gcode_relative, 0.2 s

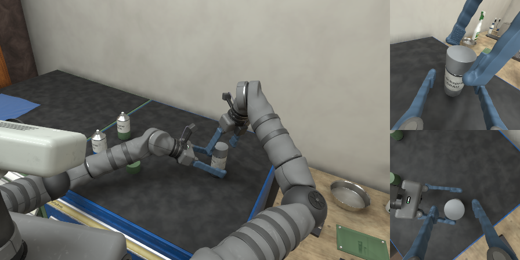R 639 -293 1120, 26 22 -94, 65 -76 0, 90. L 638 -287 1041, 30 -85 -44, -94 -34 0, 100. Camera -172 -281 1686, 84 9 -54, 16 -98 8

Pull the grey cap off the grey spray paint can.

T1 G91 G1 X0.8 Y0.9 Z-2.7 A0.0 B0.0 C0.0 S49.8
T2 G91 G1 X0.9 Y-2.0 Z-0.9 A0.0 B0.3 C0.1 S61.1
